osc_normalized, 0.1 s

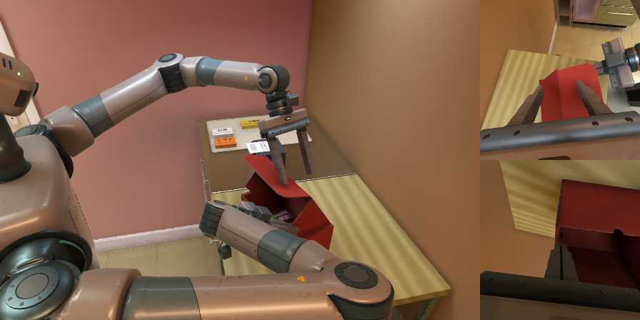R 609 -113 1091, 84 -2 -55, 3 100 1, 2. L 655 -54 1222, 0 -50 -86, -100 0 0, 76. Base. Camera 195 -593 1745, 39 73 -56, 88 -48 -2

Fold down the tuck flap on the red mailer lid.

[0.000, 0.000, 0.000, 0.000, 0.000, 0.000, 0.99, -0.012, -0.001, -0.048, 0.000, 0.000, 0.000, -0.19, 0.000, 0.000, 0.000]
